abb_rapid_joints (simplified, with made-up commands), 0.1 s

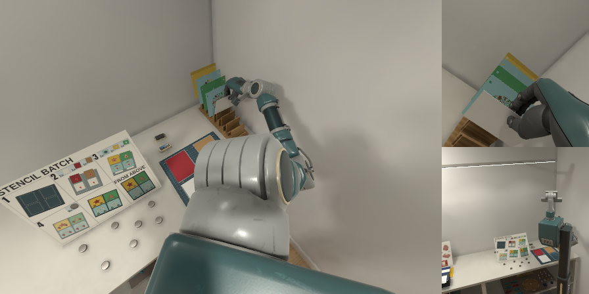R joints -30 25 74 89 64 -47 -33, 180 -719 217, 28 -25 -92, 71 -59 38, 0, tips 15 40 124, 23 52 125, 6 51 125, -10 41 58, -22 41 53. Torso joints 877. Base. Head -77 57. Camera 65 -74 786, 13 -53 -84, -97 -23 0
MoveAbsJ [-29.9,24.5,74.1,88.9,63.9,-47.4,-33.0], v10, fine, tool0;
g_MoveTo 0.0;
Set_thumb [15.1,40.1,123.7];
Set_index [23.1,51.8,125.2];
Set_middle [6.0,51.0,124.8];
Set_ring [-9.7,40.9,57.9];
Set_little [-21.5,40.8,52.7];
Set_torso [877.4];
Set_base [0.0,0.0,0.0];
Set_head [-76.6,56.7];

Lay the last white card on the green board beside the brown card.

MoveAbsJ [-35.1,24.4,75.3,96.3,64.3,-53.4,-31.0], v300, fine, tool0;
Set_thumb [16.3,50.5,120.0];
Set_index [22.2,47.5,123.6];
Set_middle [5.5,46.4,122.6];
Set_ring [-9.7,41.9,55.9];
Set_little [-21.5,41.8,50.7];
Set_base [-0.1,0.0,0.0];
